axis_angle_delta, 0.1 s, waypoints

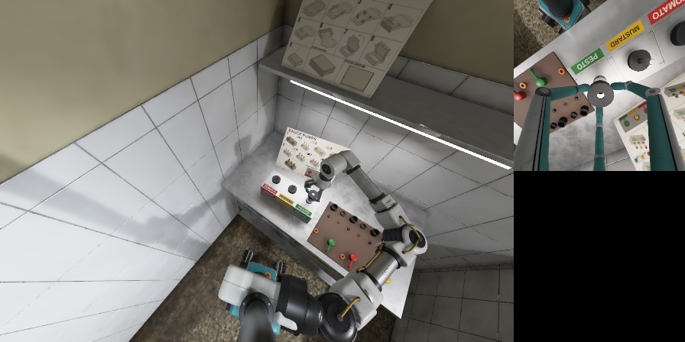R 523 -158 215, 0 0 -100, 99 17 0, 47, tips 0 -28 199, 28 16 199, -26 15 199. Base. Camera 49 13 1094, 51 17 -85, 31 -95 0

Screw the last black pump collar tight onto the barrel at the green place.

position: 0.0 0.0 -3.0; gripper: 3.3; thumb: 0.0 1.0 -0.3; index: -1.5 -0.7 -0.4; middle: 1.5 -0.7 -0.3
base: 0.0 0.0 0.0
